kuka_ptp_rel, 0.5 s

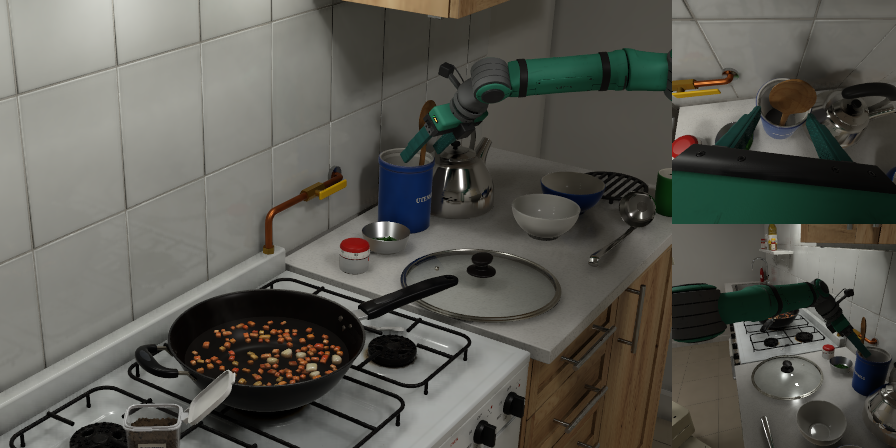R joints 19 103 -94 99 -115 60 -116, 747 358 190, 60 31 -74, 47 -88 0, 85. Camera -1392 945 983, 90 -17 -40, -17 -98 2

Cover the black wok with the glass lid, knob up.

PTP_REL {A1 7.21, A2 3.93, A3 4.65, A4 13.56, A5 2.59, A6 2.99, A7 4.49}
